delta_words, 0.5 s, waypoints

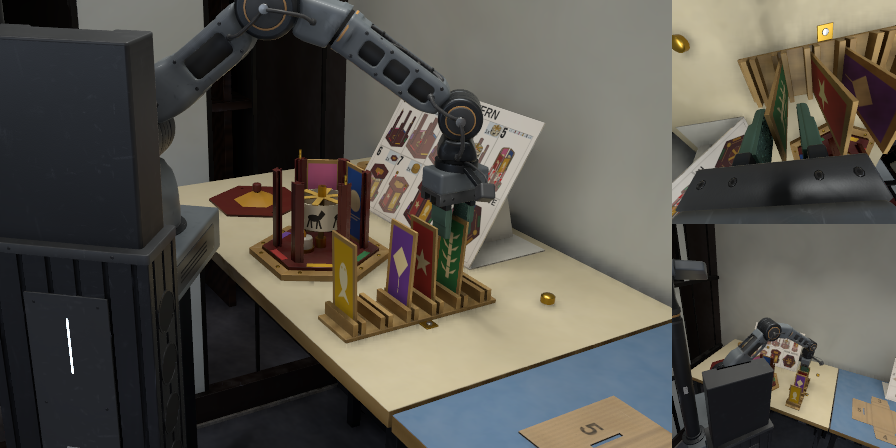R 203 509 1273, 0 100 0, -87 1 -49, 30. Base. Camera 1449, 1 37 93, 100 -2 0

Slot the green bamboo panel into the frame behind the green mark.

R down 2 ccw 1 close 30 B500500500
